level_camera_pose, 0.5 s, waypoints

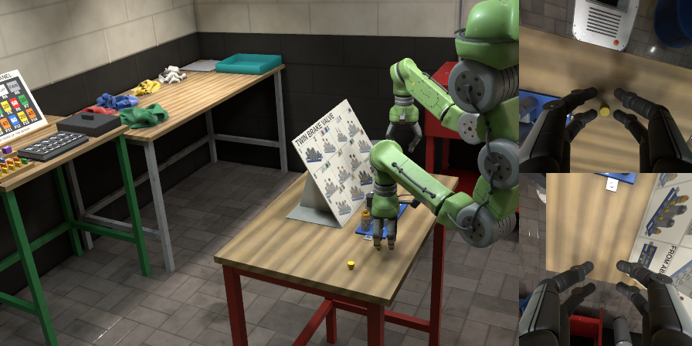R 420 754 1796, 0 100 0, -96 0 26, 32, tips 18 -24 146, 18 24 146, -18 24 147, -18 -24 146. L 274 849 1364, 0 100 0, -31 0 -95, 23, tips 18 19 147, 18 -20 147, -18 -20 146, -18 20 146. Base. Camera 882, -4 41 91, 100 9 0
R605688699500600500404500526032t500500500i500500500m500500500r500500500 L569712591500600500469500405023t500500500i500500500m500500500r500500500 B500500500

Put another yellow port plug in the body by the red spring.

L568715591500600500469500405009t500493500i500508499m500507499r500493499
